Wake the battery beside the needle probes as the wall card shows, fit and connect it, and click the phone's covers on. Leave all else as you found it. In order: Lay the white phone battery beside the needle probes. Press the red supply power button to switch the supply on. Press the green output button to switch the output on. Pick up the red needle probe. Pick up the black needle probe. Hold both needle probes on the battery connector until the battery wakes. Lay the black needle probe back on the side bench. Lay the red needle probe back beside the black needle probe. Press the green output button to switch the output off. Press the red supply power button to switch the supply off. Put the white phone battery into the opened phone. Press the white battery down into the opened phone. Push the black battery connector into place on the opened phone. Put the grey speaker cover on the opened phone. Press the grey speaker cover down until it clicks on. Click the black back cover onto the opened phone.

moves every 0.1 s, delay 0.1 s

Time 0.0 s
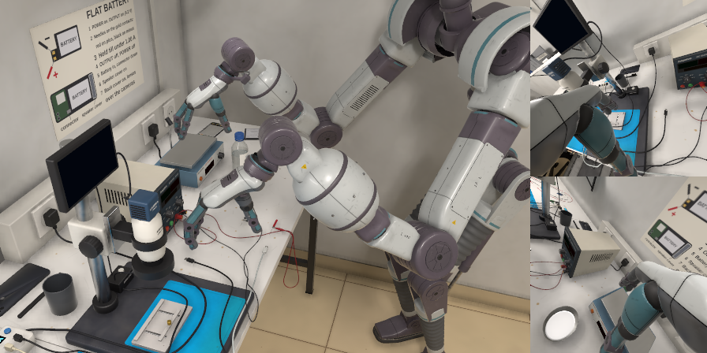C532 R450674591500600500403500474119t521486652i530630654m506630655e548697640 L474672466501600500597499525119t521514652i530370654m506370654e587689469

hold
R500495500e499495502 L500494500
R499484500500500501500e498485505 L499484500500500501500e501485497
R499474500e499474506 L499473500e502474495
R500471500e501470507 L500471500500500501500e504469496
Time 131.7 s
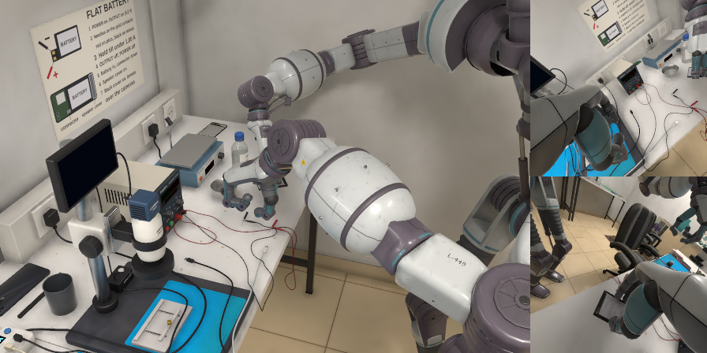C532 R501697561500600501517501402041t521530652i530589654m506593654e578632655 L488663469500600500587500451012t524464634i526419635m509445592e578629364

hold
R500500500
hold
Re504511497
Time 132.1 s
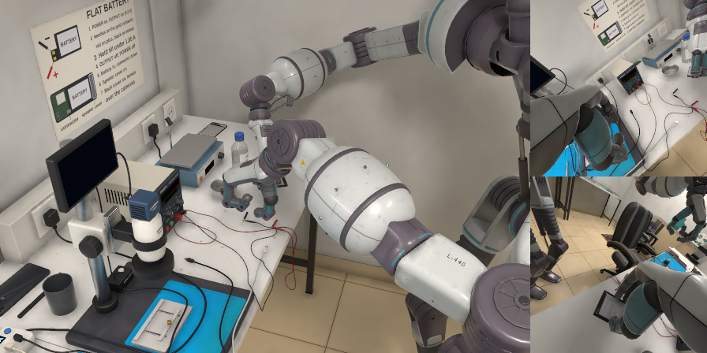C532 R501697561500600500516500401041t521530652i530589654m506593654e579630656 L488663469500600500587500451012t524464634i526419635m509445592e578629364

Re508523493
Re510530489
Re510532487
Re510533485
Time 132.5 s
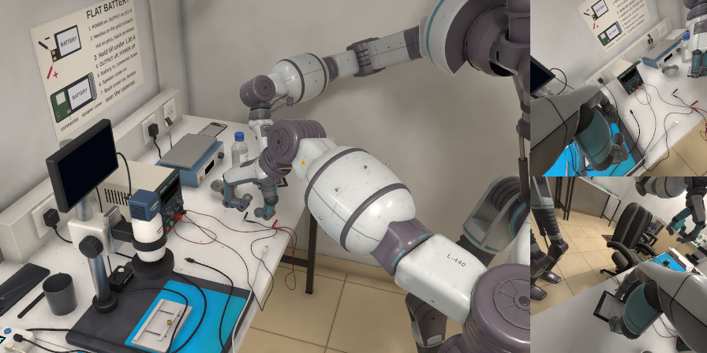C532 R501696561500600499516499401041t521530652i530589654m506593654e582638653 L488663469500600500587500451012t524464634i526419635m509445592e578629364

Re509534482
Re509534480
R500500500e508534478
Re507534476
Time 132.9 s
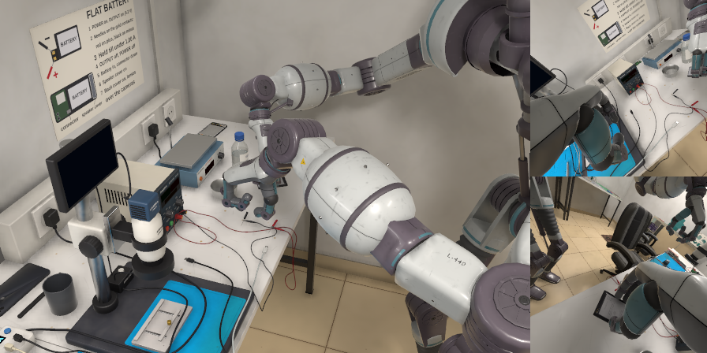C532 R501697561500600499516499401041t521530652i530589654m506593654e586652646 L488663469500600500587500451012t524464634i526419635m509445592e578629364

Re506533474
Re505532472
Re505531471
Re503530469
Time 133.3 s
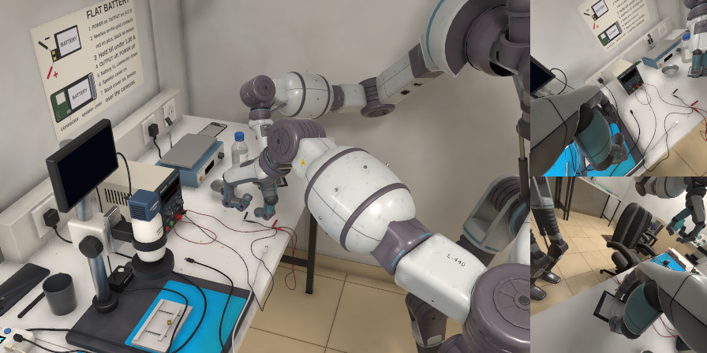C532 R501697562500600499516499401041t521530652i530589654m506593654e589666636 L488663469500600500587500451012t524464634i526419635m509445592e578629364

Re502525472
hold
hold
hold
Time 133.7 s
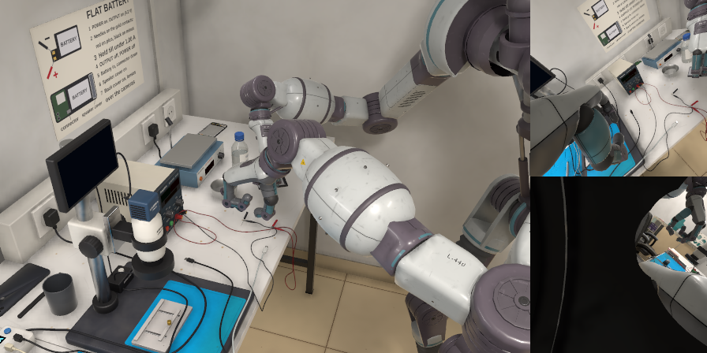C532 R501697561500600499516499401041t521530652i530589654m506593654e591676625 L488663469500600500587500451012t524464634i526419635m509445592e578629364

hold
R506498516501508500500e518502506
R513497531501516500500
R517497539500519500500
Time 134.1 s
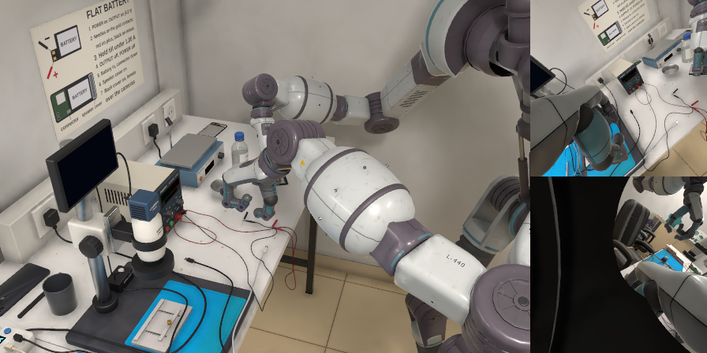C532 R502696566500600501508501400041t521530652i530589654m506593654e593676626 L488663469500600500587500451012t524464634i526419635m509445592e578629364

R515496539500520501500
R513497539500520500500
R511498538500519500500e538503501
R509498537500519500500e534504498
